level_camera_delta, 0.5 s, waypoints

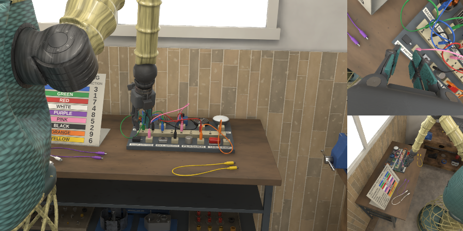R -115 649 1669, -9 95 29, 90 -5 43, 32. Base. Camera 775, 1 35 94, 100 -2 0

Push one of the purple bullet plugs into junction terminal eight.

R408492485465458461501 B500500499
